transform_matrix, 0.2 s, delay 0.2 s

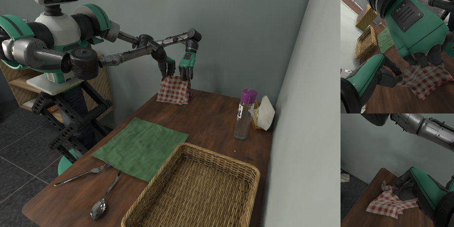R 426 301 138, 0 9 -100, -1 100 9, 0, tips 15 36 125, 21 50 125, 5 52 126, -13 48 122, -28 49 110. L 541 303 139, 0 9 -100, -1 100 9, 0, tips 15 -36 124, 21 -50 125, 9 -51 126, -13 -47 122, -27 -49 110. Base. Camera 944 -634 589, -39 74 -55, 89 46 -2
right matrix: -1.000 -0.014 -0.004 0.426 -0.015 0.996 0.089 0.301 0.003 0.089 -0.996 0.138; gripper: 0.000; thumb: 0.015 0.036 0.125; index: 0.021 0.050 0.125; middle: 0.005 0.052 0.126; ring: -0.013 0.048 0.122; little: -0.028 0.049 0.110
left matrix: -1.000 -0.012 -0.002 0.541 -0.012 0.996 0.090 0.303 0.001 0.090 -0.996 0.139; gripper: 0.000; thumb: 0.015 -0.036 0.124; index: 0.021 -0.050 0.125; middle: 0.009 -0.051 0.126; ring: -0.013 -0.047 0.122; little: -0.027 -0.049 0.110
base: 0.000 0.000 0.000

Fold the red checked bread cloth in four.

right matrix: -1.000 -0.015 -0.003 0.425 -0.015 0.988 0.155 0.331 0.001 0.155 -0.988 0.197; thumb: 0.020 0.075 0.104; index: 0.019 0.029 0.115; middle: 0.005 0.042 0.120; ring: -0.013 0.047 0.122
left matrix: -1.000 -0.012 -0.008 0.541 -0.013 0.988 0.155 0.332 0.006 0.155 -0.988 0.198; thumb: 0.020 -0.073 0.105; index: 0.019 -0.029 0.115; middle: 0.005 -0.039 0.120
